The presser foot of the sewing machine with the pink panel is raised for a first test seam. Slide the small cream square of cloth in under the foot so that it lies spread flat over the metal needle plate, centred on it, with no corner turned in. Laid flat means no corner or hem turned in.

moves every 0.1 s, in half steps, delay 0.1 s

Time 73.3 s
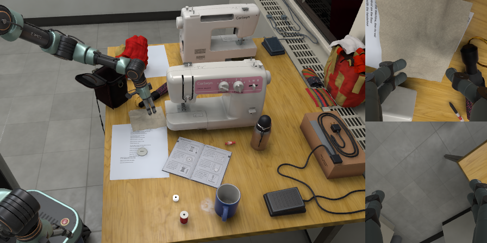C545 R415713338500600500546500589126t500425646i512574647m488574647e348680373 L465772541519598505463503593060t500539645i512462646m488462647e376698554

L511504504499516511500
L514508504497518513500
L512514505499516511500
L507520502499512508500
L503524500
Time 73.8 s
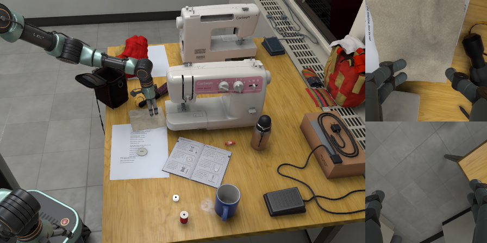C545 R415713338500600500546500589126t500425646i512574647m488574647e348680373 L468775543509600501476501597059t500539645i512462646m488462647e384698547

L501522502
L500520500
L499514498
L497510500
hold
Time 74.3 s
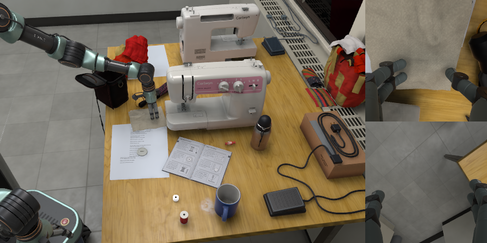C545 R415713338500600500546500589126t500425646i512574647m488574647e348680373 L469781543509600501477501597059t500539645i512462646m488462647e387698542

hold
hold
L497498500
L497502500
L499504498
L496504498
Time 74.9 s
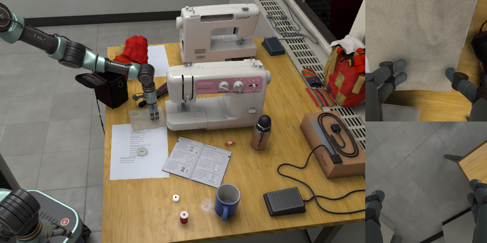C545 R415713338500600500546500589126t500425646i512574647m488574647e348680373 L469782543509600501477501597059t500539645i512462646m488462647e388698541

L497504500
L497504500
L497504500
hold
Li500500501
hold
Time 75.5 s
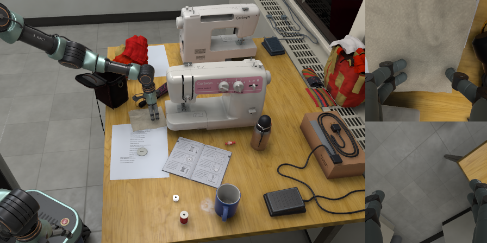C545 R415713338500600500546500589126t500425646i512574647m488574647e348680373 L469782543509600501477502597059t500539645i512462646m488462647e388698540

hold
L496506501t500492500i500508501m500508500
Lt500488500i500512500m500512500
Lm500512500
Lt500488500i500512500m500512500
Lt500488500i500512500m500512500
Lt500488500i500511500m500507500
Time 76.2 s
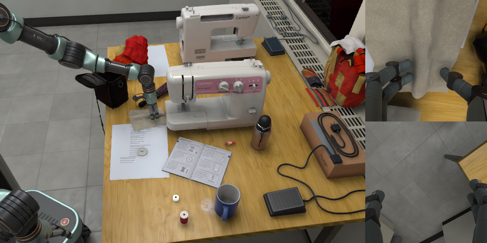C545 R415713338500600500546500589126t500425646i512574647m488574647e348679373 L469782543509600501477502597039t500529645i512472646m488474647e388698540

Lt500495500i500510501m500506500
Lt500495500i500504501m500504500
L496508498497500500500t500498500i500500501m500501500
Lt500489496i500506498m500508497
Lt500480492i500513495m500515494
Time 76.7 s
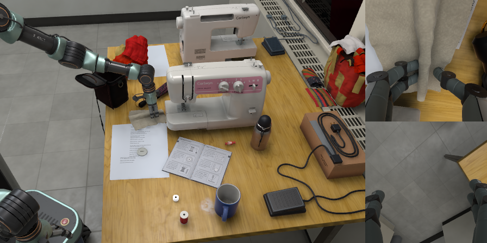C545 R415713338500600500546500589126t500425646i512574647m488574647e348679373 L469782543509600500477502597019t500519646i512483646m488483647e389698540

Lt500479491i500515494m500516494
Lt500488495i500509497m500509497
Lt500497500i500503501m500504500
Lt500500502i500500502m500501501
L496500501499500498500t500502502i500498502m500500501
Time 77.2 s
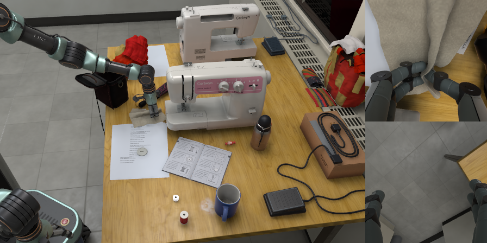C545 R415713338500600500546500589126t500425646i512574647m488574647e348680373 L469783542509600500477503597000t500506641i512492643m488493644e388698540

Lt500502502i500498502
Lt500503502m500499501
Lt500503502i500497502
Lt500503502m500499501
Lt500503502i500497502
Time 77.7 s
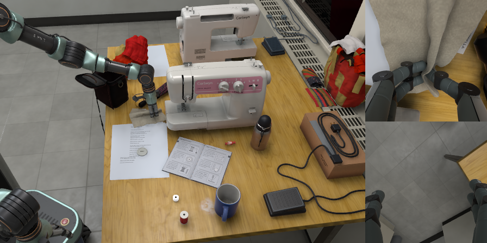C545 R415713338500600500546500589126t500425646i512574647m488574647e348680373 L469783542510600499477503597000t500507643i512492644m488492645e388698541

hold
Lt500502501
Lt500498499i500502500m500504499
Lt500493497i500505499m500508497
Lt500490495i500508497m500510496
hold
L494502502
L494498502t500491496
L494496502
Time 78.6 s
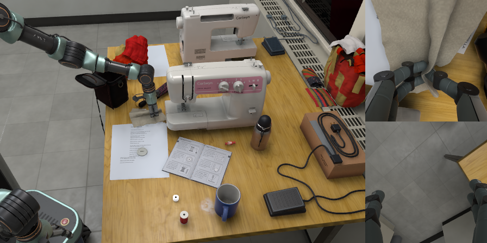C545 R415713338500600500546500589126t500425646i512574647m488574647e348680373 L469783542510600499477503597000t500506643i512493644m488494645e388698541

L496492501
L494482499
L492474499
L485464497500500500500
L479458496
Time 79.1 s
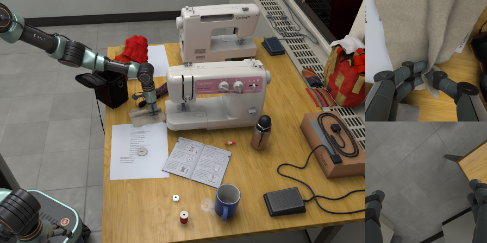C545 R416713338500600500546500589126t500425646i512574647m488574647e348680373 L468780543510600499477503597000t500506643i512493644m488494645e386698544

L482460497
L485468497
L490482498
L496492498
hold
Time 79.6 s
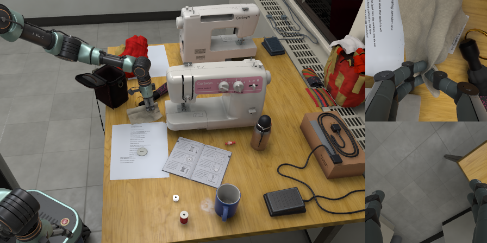C545 R415713338500600500546500589126t500425646i512574647m488574647e348680373 L465772542510600499477503597000t500506643i512493644m488494645e382697551

hold
hold
L495484494499500496500
L496466488497502490500
L494442479496502483500
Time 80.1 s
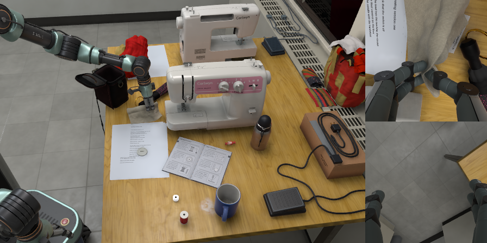C545 R416713338500600500546500589126t500425646i512574647m488574647e348680373 L465770541511599498477504597000t500506643i512493644m488494645e381697552

L493422469493502475500
L493412454492502471500
L496414441492500471500
L505428427492500471500
L516442415493500472500
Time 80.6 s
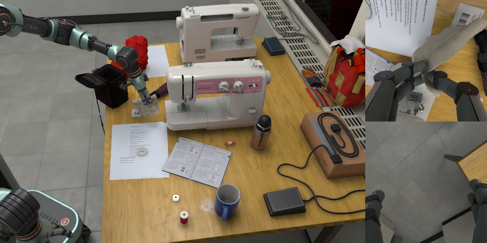C545 R415713338500600500546500589126t500425646i512574647m488574647e348680373 L465751530534594493480515597000t500506643i512493644m488494645e374688567

L527460416495498475500
L539470424497498477500
L548486442496498483500
L552496463498498488500
L543502477499498493500
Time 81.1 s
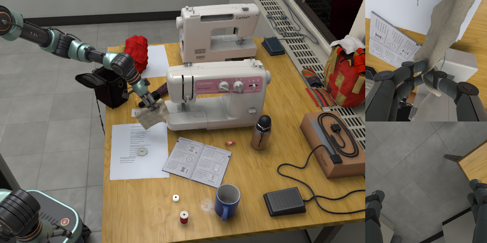C545 R415713338500600500546500589126t500425646i512574647m488574647e348679373 L476743511551585490482522596000t500506643i512493644m488494645e374697557

L527502488499500496500
L510500497
hold
hold
L497498500
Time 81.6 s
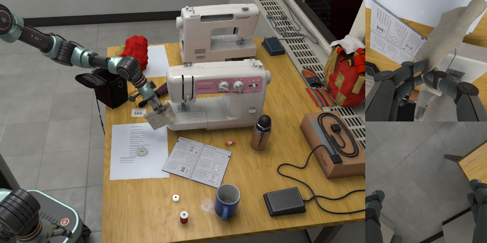C545 R415713338500600500546500589126t500425646i512574647m488574647e348680373 L481744509553584489483523596000t500506643i512493644m488494645e377701549

hold
hold
hold
hold
hold
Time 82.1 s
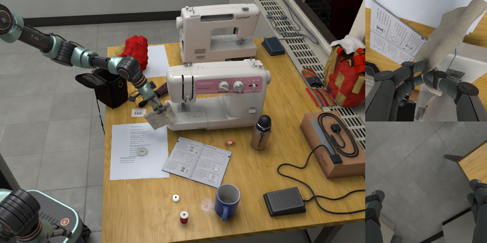C545 R415713338500600500546500589126t500425646i512574647m488574647e348680373 L481744509553584489483523596000t500506643i512493644m488494645e377701549

hold
hold
L503504510504500499500
L509512521507498499500
L514520527509498498500
L518522532509498498500
